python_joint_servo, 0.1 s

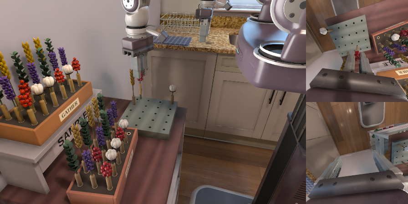R joints 26 2 37 123 0 18 -27, 285 -301 247, 0 0 -100, 0 100 0, 94. L joints -13 27 30 91 0 32 -9, 445 97 216, -1 0 -100, 37 93 0, 18. Torso joints 914. Base. Camera 196 694 511, 27 -80 -54, -95 -32 -1
right.servo_j([0.462, 0.035, 0.642, 2.146, 0.003, 0.320, -0.466])
right.gripper.move(0.094)
left.servo_j([-0.230, 0.478, 0.530, 1.587, 0.007, 0.554, -0.155])
left.gripper.move(0.018)
torso.move(0.914)
base.move(0.000, 0.000, 0.000)

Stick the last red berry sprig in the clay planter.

right.servo_j([0.462, 0.035, 0.642, 2.146, 0.001, 0.320, -0.463])
left.servo_j([-0.152, 0.470, 0.561, 1.620, 0.008, 0.499, -0.087])
left.gripper.move(0.016)
